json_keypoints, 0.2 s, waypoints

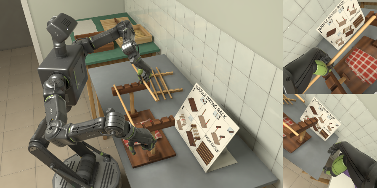R 500 -520 331, -1 -1 -100, 86 52 -1, 50, tips 15 14 124, 23 79 125, 6 79 125, -10 40 66, -21 39 59. L 458 15 304, -18 -7 -98, -97 -17 19, 0, tips 14 -42 123, 21 -54 125, 4 -53 125, -12 -50 121, -28 -51 109. Base. Camera 598 -1285 1166, -9 81 -59, 100 9 -3
{"right": {"points": [500.5, -518.5, 450.8, 469.5, -537.8, 331.2, 529.8, -501.5, 330.4], "thumb": [14.9, 13.8, 124.0], "index": [23.4, 79.3, 125.1], "middle": [6.3, 79.1, 125.0], "ring": [-9.8, 40.4, 65.6], "little": [-21.5, 38.7, 59.2]}, "left": {"points": [479.4, 23.5, 422.0, 448.1, 13.4, 306.1, 467.5, 16.8, 302.3], "thumb": [14.4, -41.8, 123.5], "index": [21.1, -53.9, 124.9], "middle": [4.1, -53.0, 124.5], "ring": [-12.5, -49.5, 120.6], "little": [-28.3, -50.6, 108.9]}, "base": [0.0, 0.0, 0.000]}

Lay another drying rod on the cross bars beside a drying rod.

{"right": {"points": [500.4, -518.4, 450.8, 469.3, -537.8, 331.2, 529.8, -501.4, 330.4], "thumb": [14.5, 14.0, 124.0], "index": [23.4, 79.4, 125.1], "middle": [6.4, 79.2, 125.0], "ring": [-9.9, 40.5, 64.9], "little": [-21.2, 38.6, 59.2]}, "left": {"points": [464.3, -25.3, 413.6, 431.1, -37.1, 298.4, 450.3, -33.5, 294.2], "thumb": [13.8, -45.8, 121.9], "index": [20.3, -51.0, 123.9], "middle": [4.1, -53.5, 124.8], "ring": [-12.3, -49.2, 120.7], "little": [-27.0, -51.1, 109.5]}}
